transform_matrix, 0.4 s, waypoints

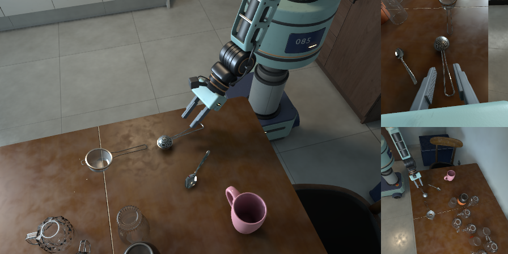R 432 -530 52, 24 -68 -70, -94 -33 0, 32. Camera 977 -666 772, -58 16 -80, 26 96 0
matrix: 0.227 -0.945 0.237 0.432 -0.657 -0.328 -0.679 -0.530 0.719 -0.001 -0.695 0.052; gripper: 0.032

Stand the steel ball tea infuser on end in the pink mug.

matrix: 0.233 -0.942 0.243 0.436 -0.655 -0.336 -0.677 -0.538 0.719 -0.001 -0.695 0.001
